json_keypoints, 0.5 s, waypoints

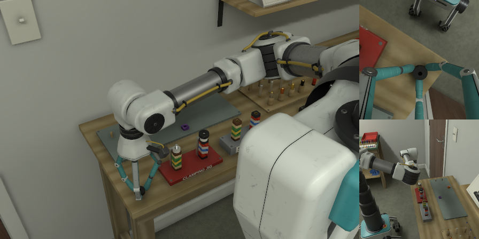R 460 -5 10, -1 0 -100, 10 99 0, 25, tips 0 -17 199, 17 10 199, -16 10 199. Camera -102 308 748, 61 -49 -62, -63 -78 -1
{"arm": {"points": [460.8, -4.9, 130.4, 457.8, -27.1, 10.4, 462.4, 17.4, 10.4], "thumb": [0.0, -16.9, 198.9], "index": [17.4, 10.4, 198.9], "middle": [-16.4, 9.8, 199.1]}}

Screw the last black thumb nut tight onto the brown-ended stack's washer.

{"arm": {"points": [461.5, -17.3, 223.2, 460.7, -31.8, 103.2, 461.7, -1.8, 103.3], "thumb": [0.0, -9.1, 196.9], "index": [7.4, 4.7, 195.5], "middle": [-6.2, 3.2, 195.7]}}
